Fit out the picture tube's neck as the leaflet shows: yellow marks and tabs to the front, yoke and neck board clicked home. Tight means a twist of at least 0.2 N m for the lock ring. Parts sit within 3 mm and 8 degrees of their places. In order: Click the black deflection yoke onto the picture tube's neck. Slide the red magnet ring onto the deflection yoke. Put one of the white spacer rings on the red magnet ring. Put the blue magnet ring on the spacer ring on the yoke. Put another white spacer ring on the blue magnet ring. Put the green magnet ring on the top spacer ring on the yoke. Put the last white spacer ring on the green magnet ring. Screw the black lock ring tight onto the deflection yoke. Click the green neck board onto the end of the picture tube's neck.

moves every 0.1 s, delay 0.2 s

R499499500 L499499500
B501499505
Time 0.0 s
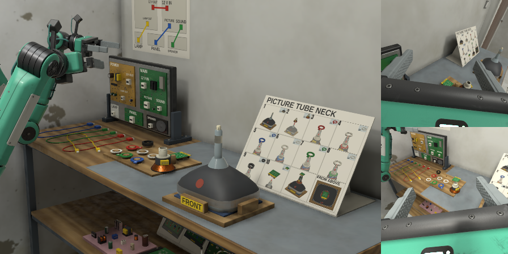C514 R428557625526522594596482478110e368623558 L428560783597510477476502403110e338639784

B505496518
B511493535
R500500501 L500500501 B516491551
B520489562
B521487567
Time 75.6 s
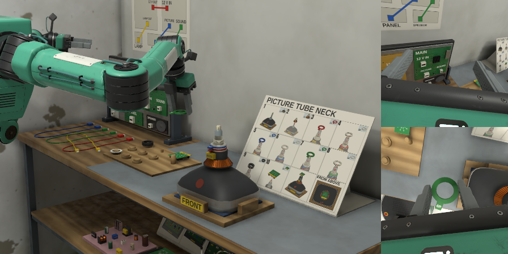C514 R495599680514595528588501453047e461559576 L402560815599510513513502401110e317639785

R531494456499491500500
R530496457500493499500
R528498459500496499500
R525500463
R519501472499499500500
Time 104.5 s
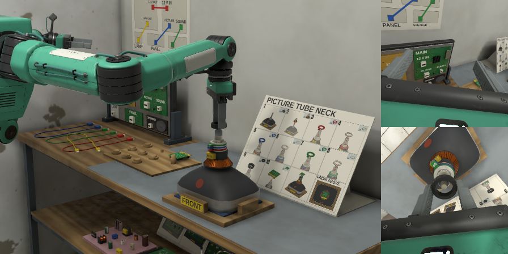C514 R520601643500600500478500598043e459555573 L402560815599510513513502401110e317639784

R499511500
R499507500
R498505500
R498503500
R499502500
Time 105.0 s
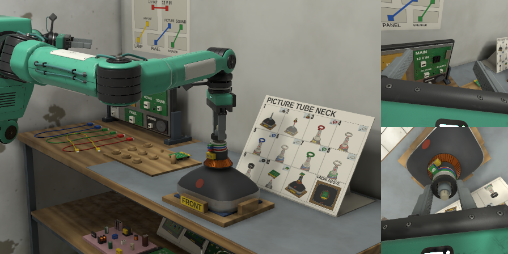C514 R520608643500600500478500598043e458556573 L402560815599510513513502401110e317639784

R499501500
hold
hold
R499501500500512500500
R499501500500527500500
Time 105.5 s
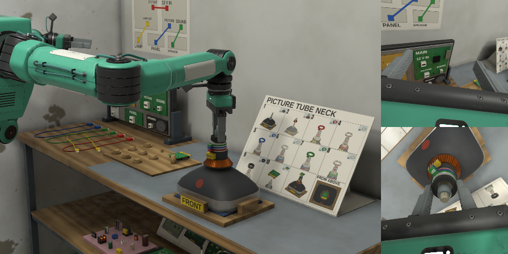C514 R520609643500600500478500598043e458556573 L402560815599510513513502401110e317639784

R499501499500543500500
R499501499500553500500
R498501499500560500500
R498501499501561500500
R498501499501562500500
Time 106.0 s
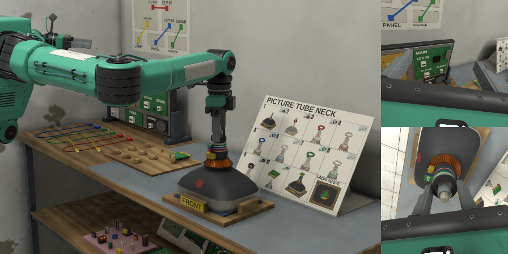C514 R520609643500600500542500591043e459556573 L402560816599510513513502401110e317639784

R498501499501561500500e501498500
R498501499501561500500
R498501499501561500500
R497501499501561500500
R497501499501562500500
